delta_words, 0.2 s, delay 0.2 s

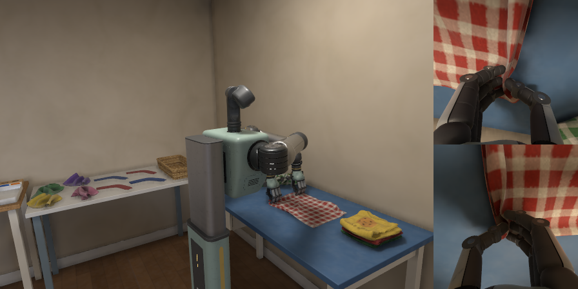R 310 701 1617, 10 99 -5, 50 -9 -86, 0, tips 0 -4 140, 23 6 144, 0 13 146, -23 6 144. L 488 700 1723, 5 100 -7, -52 9 85, 1, tips 0 6 140, 23 -9 145, 0 -12 146, -23 -6 144. Base. Camera 1559, -1 21 98, 100 5 0

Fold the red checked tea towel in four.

R right 1 up 10 near 3 tipaway 0t500513493i500494498m500488495r500494497 L right 2 up 9 near 3 tipaway 0 close 1t500485493i500509497m500513495r500507498 B500500500
